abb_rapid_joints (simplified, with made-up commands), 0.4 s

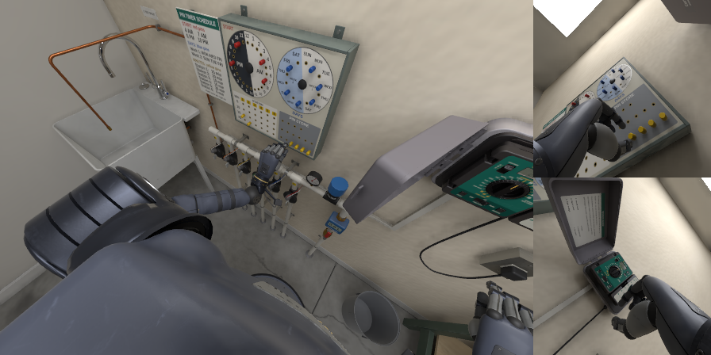R joints -49 29 11 133 43 23 -37, 384 -310 1084, 94 -13 -32, 35 31 88, 11, tips 15 28 125, 16 64 125, 6 44 75, -10 40 66, -21 39 60. L joints 3 37 -38 86 57 65 -29, 546 267 1014, 100 -2 0, 0 0 -100, 10, tips 15 -29 125, 15 -65 126, 6 -43 74, -10 -40 66, -22 -39 59. Torso joints 816. Base. Head 36 55. Camera 108 42 1516, 46 34 -82, 59 -81 0
T_ROB_R: MoveAbsJ [-49.4,28.6,10.9,132.7,42.7,23.5,-37.0], v10, fine, tool0;
T_ROB_R: g_MoveTo 10.7;
T_ROB_R: Set_thumb [15.0,28.4,124.7];
T_ROB_R: Set_index [15.5,64.3,125.0];
T_ROB_R: Set_middle [6.2,44.0,74.7];
T_ROB_R: Set_ring [-9.7,40.2,66.3];
T_ROB_R: Set_little [-21.3,39.2,59.7];
T_ROB_L: MoveAbsJ [3.2,36.6,-38.0,85.6,57.5,64.9,-28.7], v10, fine, tool0;
T_ROB_L: g_MoveTo 9.8;
T_ROB_L: Set_thumb [15.1,-29.2,124.6];
T_ROB_L: Set_index [15.1,-64.6,125.5];
T_ROB_L: Set_middle [6.4,-43.4,73.8];
T_ROB_L: Set_ring [-10.1,-40.3,65.9];
T_ROB_L: Set_little [-21.7,-39.1,59.4];
Set_torso [816.0];
Set_base [0.0,0.0,0.0];
Set_head [35.9,55.1];

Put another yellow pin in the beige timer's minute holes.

T_ROB_R: MoveAbsJ [-49.2,28.6,10.9,132.7,42.7,23.4,-37.0], v10, fine, tool0;
T_ROB_R: g_MoveTo 10.5;
T_ROB_R: Set_thumb [15.6,28.6,124.2];
T_ROB_R: Set_index [15.3,64.7,125.0];
T_ROB_R: Set_middle [6.1,44.0,74.6];
T_ROB_R: Set_ring [-9.7,40.3,66.8];
T_ROB_R: Set_little [-21.1,39.9,59.5];
T_ROB_L: MoveAbsJ [4.6,35.8,-38.2,83.9,57.2,64.8,-27.7], v20, fine, tool0;
T_ROB_L: Set_thumb [15.1,-29.1,124.6];
T_ROB_L: Set_index [15.2,-65.0,125.8];
T_ROB_L: Set_middle [6.4,-43.5,74.0];
T_ROB_L: Set_ring [-10.2,-40.5,65.3];
T_ROB_L: Set_little [-21.3,-38.9,59.1];
